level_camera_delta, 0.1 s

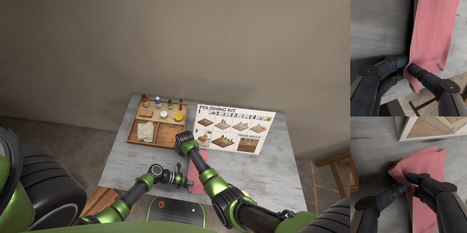R 97 953 310, 50 87 -6, 86 -50 -11, 0, tips 0 -8 143, 12 4 145, -12 5 145. L 73 955 143, 50 86 -6, 86 -50 -12, 0, tips 0 6 144, 12 -7 145, -12 -6 145. Base. Camera 977, 0 85 53, 100 0 0

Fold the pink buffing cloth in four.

R500497501500500500529t500483503i500520502m500519502 L500496499500500500529t500519502i500483502m500483501 B500500500
